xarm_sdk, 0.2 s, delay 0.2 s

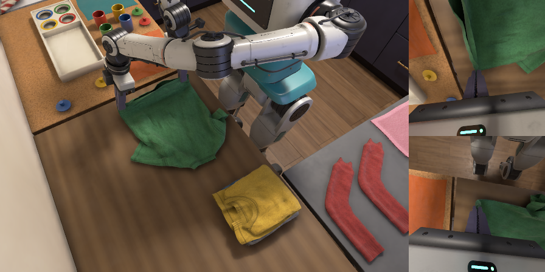R 304 -109 62, 0 -5 -100, 0 100 -5, 3. L 546 -110 62, 22 -5 -97, 2 100 -5, 3. Base. Camera 602 531 808, -27 -44 -86, -85 53 -1
right.set_servo_cartesian([303.7, -108.8, 62.3, -177.3, -0.1, -180.0])
right.set_gripper_position(18)
left.set_servo_cartesian([546.5, -110.5, 62.4, -177.1, 12.7, 179.8])
left.set_gripper_position(21)
base.move(0.0, 0.0, 0.0)

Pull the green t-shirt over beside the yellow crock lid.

right.set_servo_cartesian([304.1, -124.0, 39.0, -176.3, 0.0, -180.0])
right.set_gripper_position(17)
left.set_servo_cartesian([547.2, -125.5, 39.4, -175.9, 12.1, 179.7])
left.set_gripper_position(1)
